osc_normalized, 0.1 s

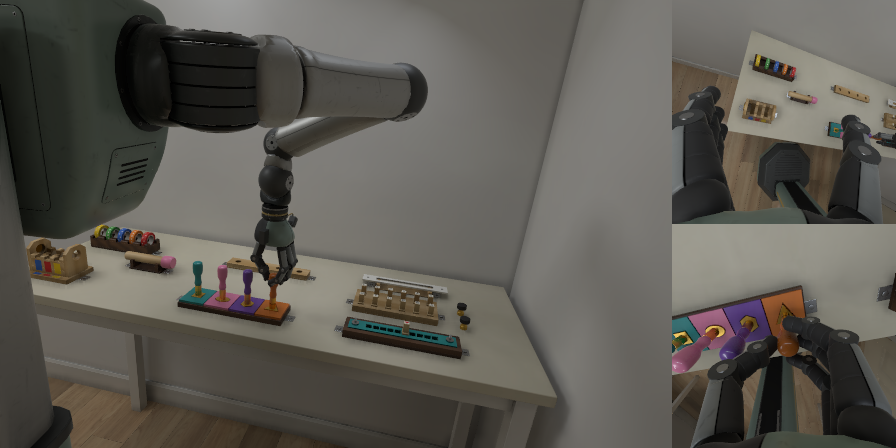R 416 -234 108, 1 0 -100, -25 -97 0, 18, tips 0 -15 144, 23 8 144, 0 21 147, -23 8 145. L 432 383 439, 62 -18 -77, 2 -97 25, 126, tips 0 76 145, 23 -74 147, 0 -74 147, -23 -74 147. Base. Camera -411 -427 520, 95 6 -30, 9 -99 9

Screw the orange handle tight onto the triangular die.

[0.001, -0.003, -0.002, 0.005, -0.001, -0.326, 0.95, 0.000, -0.007, 0.007, 0.000, 0.000, 0.000, 0.000, 0.005, 0.006, 0.000, 0.000, 0.000, 0.000, 0.000, 0.000, 0.000, 0.000, 0.000, -1.00, 0.000, 0.000, 0.000, 0.000, 0.000, 0.000, 0.000, 0.000, 0.000, 0.000, 0.000, 0.000, 0.000, 0.000, 0.000]
